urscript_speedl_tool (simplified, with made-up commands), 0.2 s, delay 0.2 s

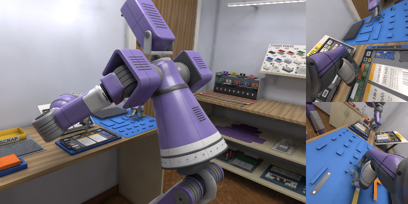R -78 507 1450, 4 100 -3, -67 0 -74, 9, tips 17 30 106, 18 64 108, 7 43 74, -10 40 66. L -340 474 1143, 0 100 0, 5 0 -100, 0, tips 21 -44 80, 18 -48 125, 7 -43 74, -10 -40 66. Base. Camera 1316, 1 25 97, 100 -5 0

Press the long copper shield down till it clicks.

right: speedl(in_tool([0.000, -0.003, 0.002, 0.00, 0.00, 0.00]), a=5)
right: rq_move(232)
right: set_thumb([0.000, 0.000, 0.000])
right: set_index([0.000, 0.000, 0.000])
right: set_middle([0.000, 0.000, 0.000])
right: set_ring([0.000, 0.000, 0.000])
left: speedl(in_tool([0.000, 0.001, 0.004, 0.00, 0.00, 0.00]), a=5)
left: rq_move(255)
left: set_thumb([0.000, 0.000, 0.000])
left: set_index([0.000, 0.000, 0.000])
left: set_middle([0.000, 0.000, 0.000])
left: set_ring([0.000, 0.000, 0.000])
set_base([0.000, 0.000, 0.00])
